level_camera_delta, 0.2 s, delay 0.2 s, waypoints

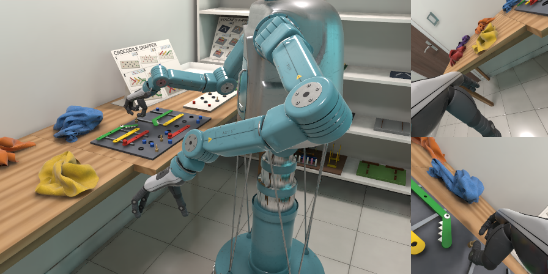R -299 534 1403, -9 99 4, -89 -10 44, 8, tips 18 30 106, 18 64 108, 6 43 74. L -113 541 743, 0 100 0, 100 0 -7, 96, tips 15 12 123, 21 -106 124, 4 -106 125. Base. Camera 569, 0 41 91, 100 0 0

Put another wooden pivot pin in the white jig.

R500518500500499500501t500500500i501500500m500500500 L500500500 B500501500
